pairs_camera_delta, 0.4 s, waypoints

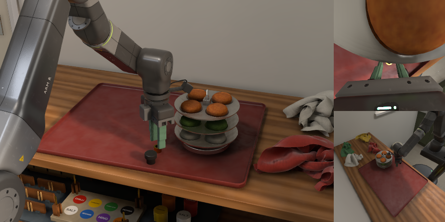R -25 80 1257, 1 88 47, 46 41 -79, 36. Base. Camera 702, -1 -88 -47

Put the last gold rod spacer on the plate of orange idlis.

position x=+0 y=+14 z=+8 rotation rx=-0.1 ry=-0.1 rz=-0.6 | base forward=-1 left=+0 turn_left=+0.0
